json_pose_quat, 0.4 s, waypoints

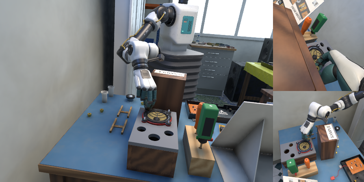R 504 -495 140, -1 0 -100, 100 -7 -1, 7, tips 13 38 122, 24 62 125, 6 58 124, -10 41 58, -22 41 52. Base. Camera 1092 -833 456, -84 41 -36, 41 91 7
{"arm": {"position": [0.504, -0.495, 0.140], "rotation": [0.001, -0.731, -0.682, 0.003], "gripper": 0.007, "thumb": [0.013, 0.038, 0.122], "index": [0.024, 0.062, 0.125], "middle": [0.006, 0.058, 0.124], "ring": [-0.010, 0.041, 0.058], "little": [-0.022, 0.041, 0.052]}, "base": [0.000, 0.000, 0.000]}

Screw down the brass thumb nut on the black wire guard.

{"arm": {"position": [0.505, -0.494, 0.141], "rotation": [-0.001, -0.788, -0.616, 0.000], "gripper": 0.000, "thumb": [0.018, 0.047, 0.120], "index": [0.022, 0.053, 0.122], "middle": [0.006, 0.057, 0.123], "ring": [-0.010, 0.044, 0.055], "little": [-0.022, 0.042, 0.051]}}
